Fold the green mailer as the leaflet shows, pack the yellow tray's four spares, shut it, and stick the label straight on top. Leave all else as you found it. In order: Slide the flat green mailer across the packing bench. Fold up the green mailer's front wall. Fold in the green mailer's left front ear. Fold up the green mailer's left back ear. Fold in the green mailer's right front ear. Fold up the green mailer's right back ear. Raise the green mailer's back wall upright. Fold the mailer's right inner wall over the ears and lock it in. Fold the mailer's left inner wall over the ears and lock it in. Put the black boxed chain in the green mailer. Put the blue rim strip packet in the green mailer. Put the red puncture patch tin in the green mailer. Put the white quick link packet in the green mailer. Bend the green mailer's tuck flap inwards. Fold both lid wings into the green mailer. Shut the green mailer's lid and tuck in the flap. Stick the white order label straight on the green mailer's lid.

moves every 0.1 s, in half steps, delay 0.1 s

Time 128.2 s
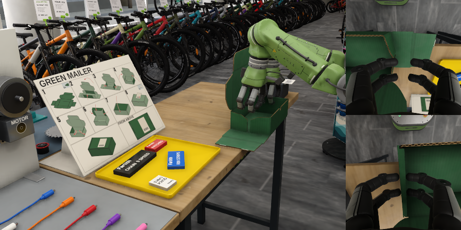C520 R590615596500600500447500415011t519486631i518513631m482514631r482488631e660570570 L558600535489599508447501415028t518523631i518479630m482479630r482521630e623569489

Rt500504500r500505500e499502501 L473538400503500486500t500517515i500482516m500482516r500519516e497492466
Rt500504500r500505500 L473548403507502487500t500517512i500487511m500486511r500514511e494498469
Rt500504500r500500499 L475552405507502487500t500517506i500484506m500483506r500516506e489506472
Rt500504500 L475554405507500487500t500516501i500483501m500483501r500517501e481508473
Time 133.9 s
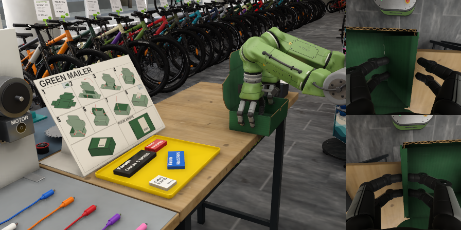C520 R590615596499600500447500415004t518493629i518514630m482514630r482493629e661571571 L563618551500600500449501414053t518534635i518465635m482462638r482534634e618572499

Lt500498504i500507498m500511495r500495500
Rt501510493r500522483 Lt500504509i500510495
Lt500503506i500509494m500511493r500495498
Lt500501501i500506496m500506495r500496497e499468499
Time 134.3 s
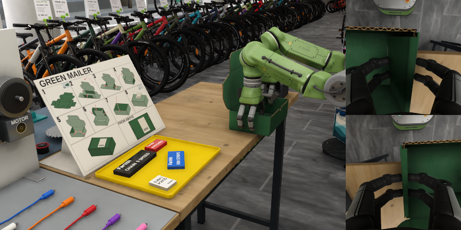C520 R590615596499600500447500415004t518493629i518514630m482514630r482493629e661571571 L563620550500600500449500414047t519531637i518468635m482466637r482530633e618573498

L500500497t500498496i500505495m500505495r500496497
Lt500497495i500505497m500505495r500496498e499468499
Lt500497495m500504496e499468499
L499498499t500497495i500505499m500505497r500497499
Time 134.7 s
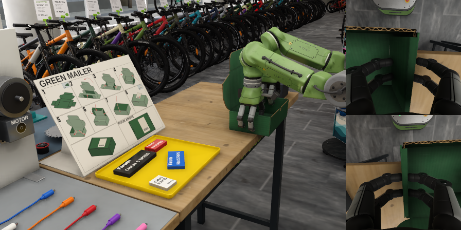C520 R590615596499600500447500415005t519493629i518514630m482514630r482493629e661571571 L563621550500600500449500414042t518531635i518473630m482472631r482525629e618573498

Lt500498496i500505499r500497500
Lt500496497i500507498m500506499r500495499
Li500507499
Lt500497500i500506499m500505500r500496500
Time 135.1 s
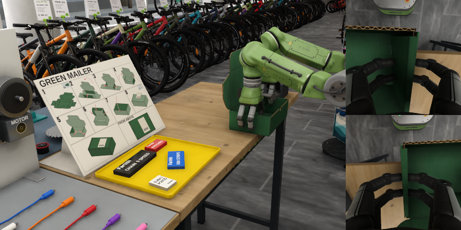C520 R590615596499600500447500415005t519493629i518514630m482514630r482493629e660571571 L562620550500600500449500414035t518527630i518476630m482476629r482521629e618573498

Lt500497500i500506499m500505499r500496500
L500498494t500496500i500507498m500506499r500494499
L497500492t500496499i500508498m500507498r500493498
L497500492t500495499i500508497m500507498r500492498
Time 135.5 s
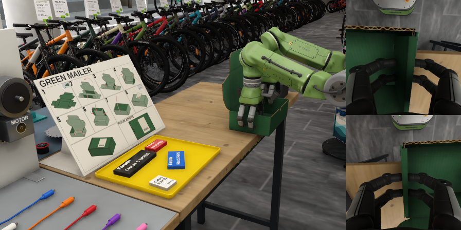C520 R590615596499600500447500415005t519493629i518514630m482514630r482493629e660571571 L562620549500600500449500414026t518523629i518481629m482481629r482518629e618573498

L497500492i500509497m500508497r500492497
Lt500497499i500510496m500508497r500492497e500468497
Lm500509496r500492496
Lt500498499i500512495m500510496r500491496
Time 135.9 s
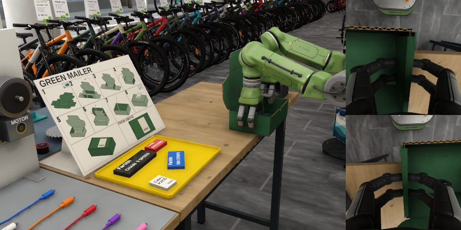C520 R590615596499600500447500415005t519493629i518514630m482514630r482493629e660571571 L562620549500600501450501414021t518518628i518481630m482481630r482516629e618573497

Lm500511495r500490495
Lt500498499i500513494m500512495
Lt500497499i500514494m500512494r500489494
Li500514493m500513494r500488494
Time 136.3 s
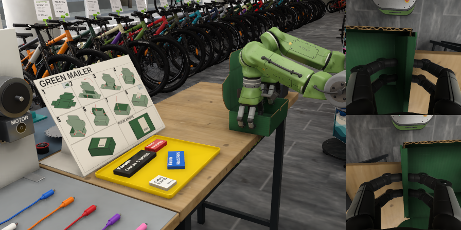C520 R590615596499600500447500415005t519493629i518514630m482514630r482493629e660571571 L562620549500600501450501414019t518517628i518482630m482481629r482516629e618573497

L499500496t500496498i500515492m500513493r500487493
Lm500514493r500486493
Lt500496498i500515492m500514493r500486492
Lt500496498r500486492
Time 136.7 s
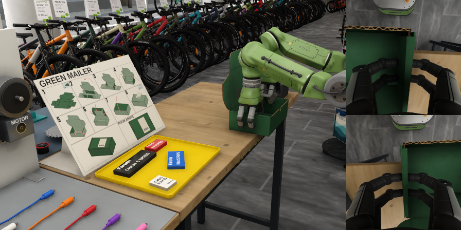C520 R590615596499600500447500415005t519493629i518514630m482514629r482493629e660571570 L562620548500600501450501414014t518515627i518485629m482485628r482514628e618573497

Lm500511494
L501502501t500497499i500510494r500487493
Li500508496m500507496
Lt500498499m500508496r500487493
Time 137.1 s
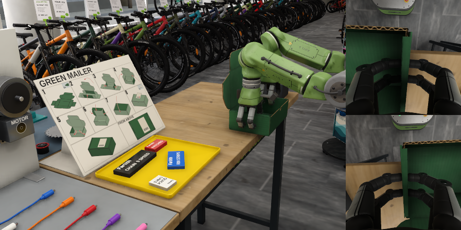C520 R590615596499600500447500415005t519493629i518514630m482514629r482493629e661571571 L561621548500600500450500414006t518512626i518490626m482490626r482512627e618573497

Rt499510494m500481489r500523482 Lt500497499i500509495r500486493
L503498500m500509495r500485492
Lt500498499i500507496m500506496r500489494
Lt500500499i500502499m500502499r500497499
Lt500501500i500499500m500499500r500501500
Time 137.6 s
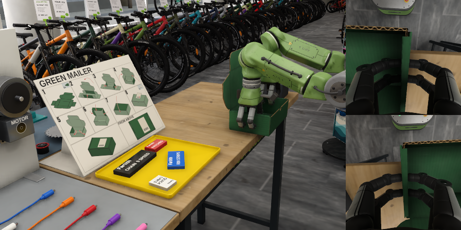C520 R590615596500600500447500415004t518493630i518514630m482514630r482493629e660571571 L561621548500600500450500414006t518512626i518490627m482490627r482512627e618573497

Lt500502500
Lt500502500i500498500m500498500r500502500
Lt500503501i500498500m500498500r500502500
Lt500505501i500494500m500494500r500506500
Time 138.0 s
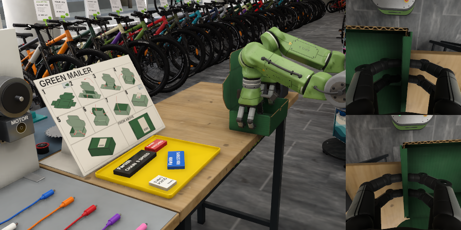C520 R590615596499600500447500415004t518493630i518514630m482514630r482493629e661571571 L562621548500600500449500414010t518515626i518488627m482488627r482514627e618573497

Lt500505503i500493502m500493502r500506502
Li500493503m500494503
Lt500502502r500503502
Lt500501501m500498501
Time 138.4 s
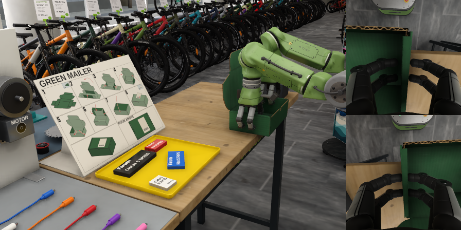C520 R590615596500600500447500415004t518493630i518514630m482514630r482493629e661571571 L562621548500600500449500414023t518520629i518481630m482481629r482519629e618573497

Lt500501501m500498501r500501501
L501492501
L501466501
L501440499i500499500
L501426499
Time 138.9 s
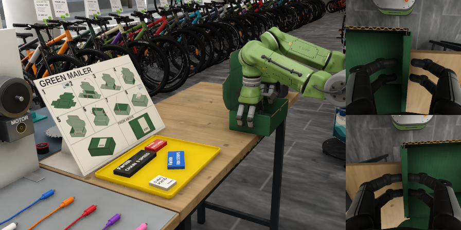C520 R590615596500600500447500415004t518493630i518514630m482514630r482493629e660571571 L562618548500600500449500414025t518521630i518480630m482479631r482521630e618572498

L499430496496500501500t500498500i500501500m500501500r500499500
L491458486484500507500t500499500i500501500
L489488477477500511500
L491502483483500509500
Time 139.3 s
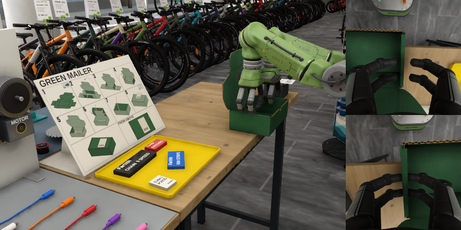C520 R590615596500600500447500415004t518493630i518514630m482514630r482493629e660571571 L561605547497600496449495414024t518520630i518480630m482480631r482520630e617566499

L496500493493500504500
L500500497
hold
hold
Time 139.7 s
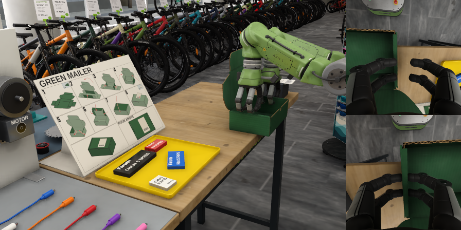C520 R590615596500600500447500415004t518493630i518514630m482514630r482493629e660571571 L559605544493599489450487415024t518520630i518480630m482480631r482520630e617565500

hold
hold
Rr500523481
L500498500
hold
L500498500
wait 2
L499512501499500501500
L496522504
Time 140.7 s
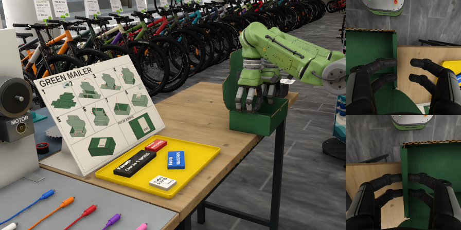C520 R590615596500600500447500415004t518493630i518514630m482514630r482493629e660571571 L559605544493599489450487415024t518520630i518480630m482480631r482520630e617565500

L497526503
L499524501
L500530497i500498502m500498502
L500534494
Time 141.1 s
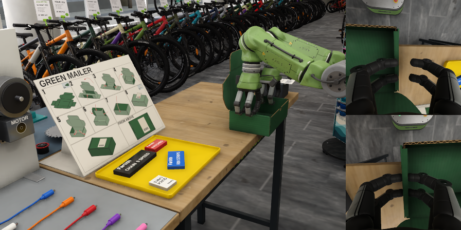C520 R590615596499600500447500415004t518493630i518514630m482514630r482493629e660571571 L558609545492599489450487415021t518520630i518483627m482483627r482520630e616567501

L499532493i500495505m500495505
L497532492i500494507m500494506
Li500492509m500493508
Li500491510m500491509
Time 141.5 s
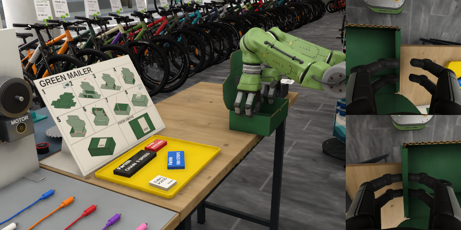C520 R590615596499600500447500415004t518493630i518514630m482514630r482493629e660571571 L558609546492599490450488415020t518520630i518484625m482484625r482520630e616568500

Li500490511m500490510
Li500489511m500489510
R499504501 L497526492i500487512m500488511
R496502499500498500500 L497500492i500487512m500487511
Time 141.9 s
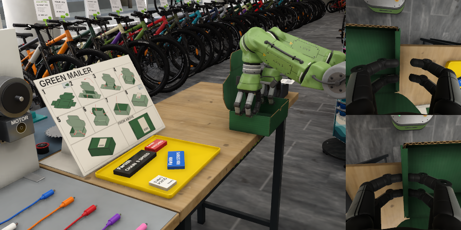C520 R590615596499600500447500415004t518493630i518514630m482514630r482493629e660571571 L558609546492599491450488414020t518520630i518484627m482484627r482520630e616568500

R493498499500494500500t501509494i499479487m499481489r499523480e501504499 L499468493i500486511m500487510e500470503
R494498497 L501444499
R494498497 L499430493i500498500m500499499
R489498497 L484446462i500507494m500507494
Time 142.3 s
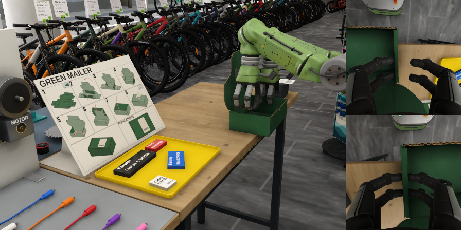C520 R589615596500600500449500414004t519493630i518514630m482514630r482493629e660572571 L557601545493599488450487415033t518520630i518471638m482471638r482520630e616562501

R475498497 L467470431i500508493m500508494
R455498497 L457484418i500506495
R441498497 L456490425
R432498500500502500500e469488506 L471494455m500501499e498466482
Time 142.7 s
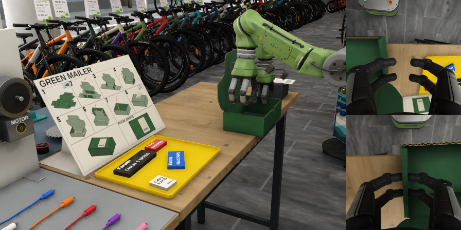C520 R582615595500600500449500414004t519493630i518514630m482514630r482493629e655570572 L550594531493599489450486415025t518520630i518479631m482479631r482520630e614558496

R431498502 L491498483
R435496500
R441498500
R452498500
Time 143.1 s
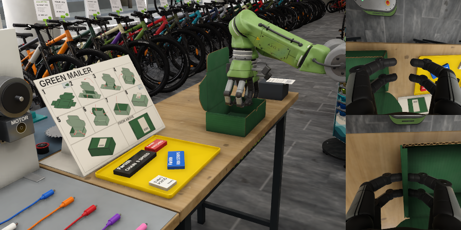C520 R567615595501600500448500414004t519493630i518514630m482514630r482493629e642563574 L548594527493599488450486415025t518520630i518479631m482480631r482520630e614553494

R466498500
R482498499
R493498499
hold
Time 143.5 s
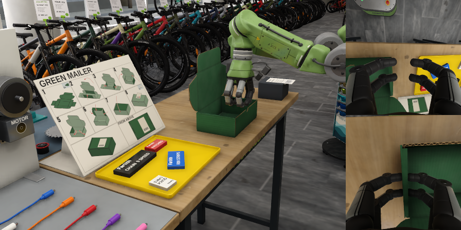C520 R560615595500600500448500414004t519493630i518514630m482514630r482493629e634557575 L548594527493599488450486415025t518520630i518479631m482480631r482520630e614553494

hold
R503498500500502500500
hold
Lt500502502i500498502m500498502r500502502
R503498500 Lt500511510i500487511m500487511r500513511
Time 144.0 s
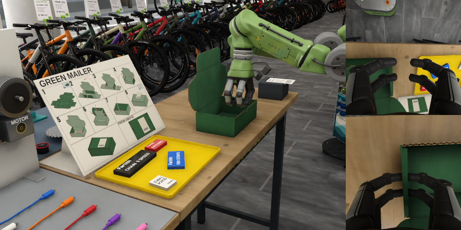C520 R560615595500600500448500415004t519493630i518514630m482514630r482493629e634557575 L548594527493599488450486415025t518520630i518479631m482480631r482520630e614553494

Lt500532517i500468517m500467517r500533517
Lt500543513i500459513m500459513r500541513
Lt500539505i500465505m500465505r500535505
Li500478499m500478499r500521500
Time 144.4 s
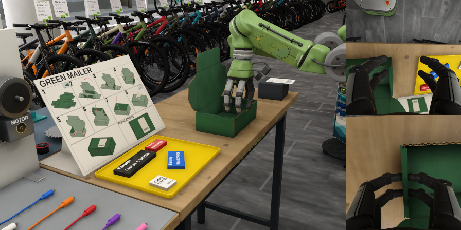C520 R560615596500600500448500415004t519493630i518514630m482514630r482493629e634557575 L548594527493599488450486415086t519552648i518449648m482449648r482550647e614553494

Li500488498m500488498r500512498
Lt500502499r500506499
hold
Rt500505497i500489494m500490495r500513490
